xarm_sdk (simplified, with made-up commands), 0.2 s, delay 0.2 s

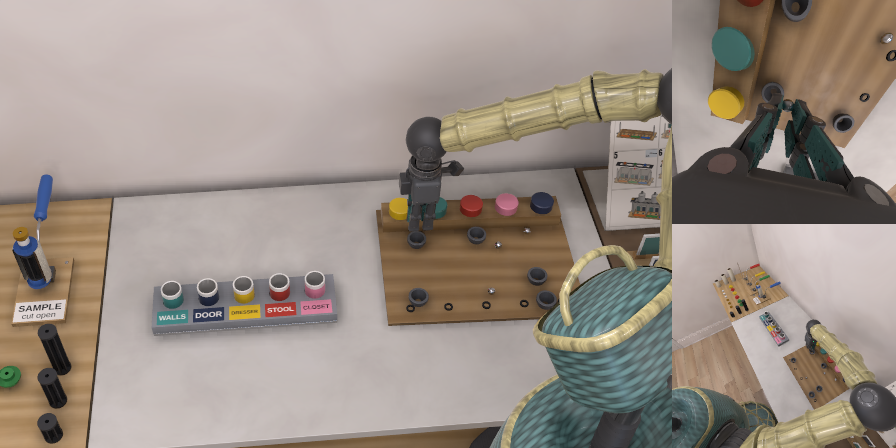R 728 -263 116, 0 0 -100, -86 51 0, 15. Base. Camera -207 633 1551, 54 -39 -75, -59 -81 0
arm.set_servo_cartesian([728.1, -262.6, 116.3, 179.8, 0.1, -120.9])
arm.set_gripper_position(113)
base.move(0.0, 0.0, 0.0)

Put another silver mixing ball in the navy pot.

arm.set_servo_cartesian([760.2, -165.9, 121.5, 179.8, 0.2, -120.9])
arm.set_gripper_position(92)
